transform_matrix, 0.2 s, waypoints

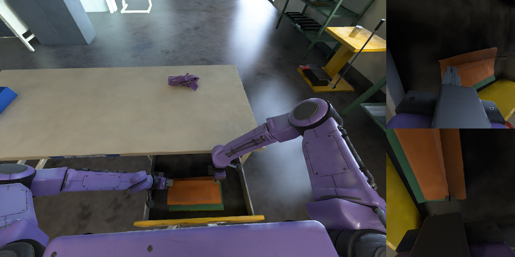R 342 -136 701, -21 0 -98, 98 -1 -21, 2. L 342 103 700, 18 -50 -85, -29 -85 44, 2. Base. Head -3 54. Camera 123 -4 1476, 58 -3 -81, -5 -100 0
right matrix: 0.012 0.977 -0.213 0.342 1.000 -0.012 0.003 -0.136 0.000 -0.213 -0.977 0.701; gripper: 0.002
left matrix: 0.940 -0.288 0.181 0.342 -0.165 -0.851 -0.499 0.103 0.298 0.439 -0.848 0.700; gripper: 0.002
base: 0.000 0.000 0.000
head: -0.053 0.949

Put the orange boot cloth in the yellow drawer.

right matrix: 0.011 0.976 -0.215 0.342 1.000 -0.011 0.002 -0.136 0.000 -0.215 -0.977 0.702; gripper: 0.024
left matrix: 0.939 -0.293 0.182 0.342 -0.167 -0.849 -0.501 0.103 0.301 0.440 -0.846 0.700; gripper: 0.024
head: -0.066 0.948
